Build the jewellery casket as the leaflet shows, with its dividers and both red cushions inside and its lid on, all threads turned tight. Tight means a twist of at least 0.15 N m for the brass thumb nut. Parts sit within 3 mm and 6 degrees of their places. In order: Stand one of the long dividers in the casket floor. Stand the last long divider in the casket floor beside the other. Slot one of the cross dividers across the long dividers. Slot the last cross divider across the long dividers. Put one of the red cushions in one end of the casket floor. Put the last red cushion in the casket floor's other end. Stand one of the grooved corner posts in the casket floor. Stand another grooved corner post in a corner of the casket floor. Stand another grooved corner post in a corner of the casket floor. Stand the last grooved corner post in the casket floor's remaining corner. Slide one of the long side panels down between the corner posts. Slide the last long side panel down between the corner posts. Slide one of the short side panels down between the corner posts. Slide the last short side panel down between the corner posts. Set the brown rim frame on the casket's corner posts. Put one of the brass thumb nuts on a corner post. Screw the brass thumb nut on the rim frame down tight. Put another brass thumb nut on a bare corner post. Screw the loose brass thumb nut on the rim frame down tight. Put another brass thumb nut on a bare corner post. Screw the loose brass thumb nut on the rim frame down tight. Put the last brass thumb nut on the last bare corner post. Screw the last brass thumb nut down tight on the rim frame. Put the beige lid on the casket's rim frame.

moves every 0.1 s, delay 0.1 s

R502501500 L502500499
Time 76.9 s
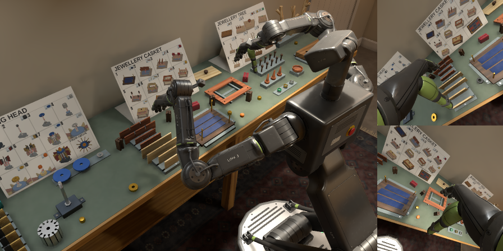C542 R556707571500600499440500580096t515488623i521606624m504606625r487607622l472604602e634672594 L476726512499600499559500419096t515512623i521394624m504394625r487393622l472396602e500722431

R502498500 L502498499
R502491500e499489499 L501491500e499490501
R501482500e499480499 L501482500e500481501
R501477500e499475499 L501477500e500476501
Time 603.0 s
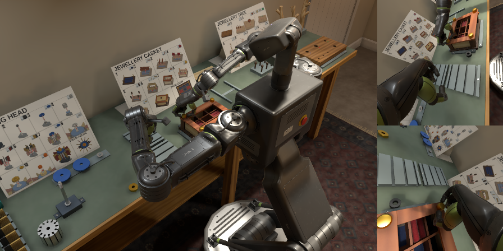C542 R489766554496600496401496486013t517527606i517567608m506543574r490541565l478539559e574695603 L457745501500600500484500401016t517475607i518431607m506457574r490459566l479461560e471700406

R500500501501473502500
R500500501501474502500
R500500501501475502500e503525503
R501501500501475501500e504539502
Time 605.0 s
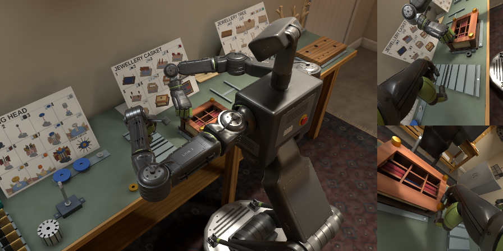C542 R489766554496600495552498415013t517527606i517567608m506543574r490540566l478539560e548711580 L457745501500600500484500401016t517475607i518431607m506457574r490459566l479461560e471700406

hold
R502500500t500505500i500495500
R502500500500503500500
R501500500500513500500i501495500e509498511
R501500500499524499500t500498500i500499500
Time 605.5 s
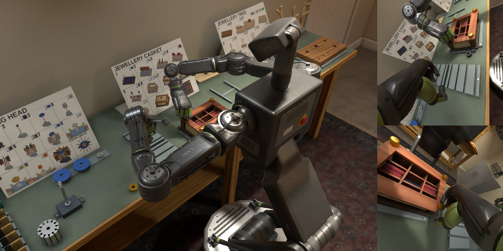C542 R489765554495600496540498409008t517530607i518563608m506543574r490540566l478539560e550711583 L457745501500600500484500401016t517475607i518431607m506457574r490459566l479461560e471700406

R501500501498537498500t501501498i501497498r500500499l501500499
R500501501497546498500t501506497i501493497m500500497r500500497l501500497e537503533
R500500501497550499500t501508497i501491496
R500499501497551499500m500500497r500500497l501500497
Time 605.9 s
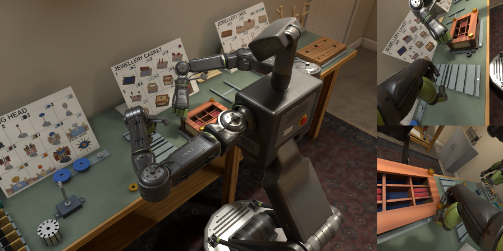C542 R489766554496600497484496401007t518531605i518563608m506543571r490540563l479539557e564712596 L457745501500600500484500401016t517475607i518431607m506457574r490459566l479461560e470700406

R500500501497547499500t501508497i502490495m500500497r500500497l501500497e531490522
R500499502497542499500m500500497e523477517
R500499502498538500500m500500497r500500497l500500498
R500499501498533500500t500508497m500500497r500501497l500500498e508468507
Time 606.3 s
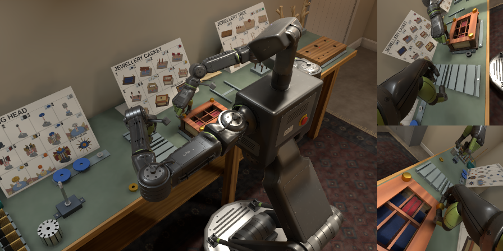C542 R489766554496600496423495436007t518531606i518562608m506543567r490540560l479539554e574705603 L457745501500600500484500401016t517475607i518431607m506457574r490459566l479461560e471700406

R500499501498530500500
R501500500498529499500m500500497r500501498l500501498e503491502 Le500500500
R501500500498531498500e506520502
R501501500497535498500e506538500
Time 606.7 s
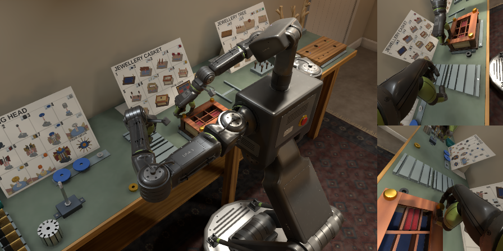C542 R489766554496600496403495476007t517531606i518562608m506543564r491541557l479540552e576702604 L457745501500600500484500401016t517475607i518431607m506457574r490459566l479461560e470700406

R501501501498538499500m500501499r499501499l500501499e498537494
R501501501498544498500
R501501501497549498500
R501502501497551498500m500501499r500502499l500501500e469511479
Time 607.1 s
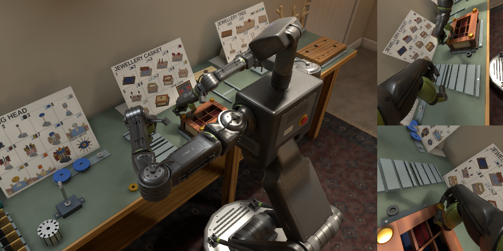C542 R489765554495600495409498541007t518531606i518562608m506544563r490542556l478541551e572715600 L457745501500600500484500401016t517475607i518431607m506457574r490459566l479461560e471700406

R501502501498552497500e464506475
R502502501498552497500e462503471
R502502500497551497500e464501469
R502502500497551497500e465492469
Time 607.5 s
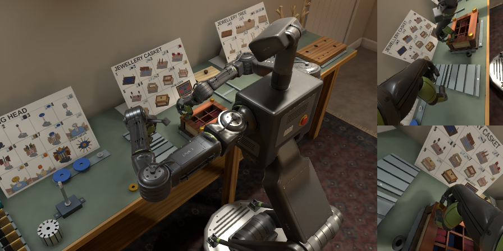C542 R489765554495600495455502589008t518531607i518562607m506545563r490543556l478542551e557718589 L457745501500600500484500401016t517475607i518431607m506457574r490459566l479461560e470700406

R502502500497549497500e467484470
R502502500498541497500e475483476
R502502500499530498500e483488482
R502502500499516499500
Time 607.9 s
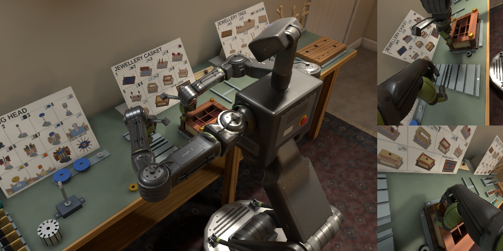C542 R489765554495600496513504599008t518530607i518562607m506545563r490543556l478542551e547712579 L457745501500600500484500401016t517475607i518431607m506457574r490459566l479461560e470700406

hold
hold
Rt500507497i501494498
R502502500500496500500t500502499i500498499
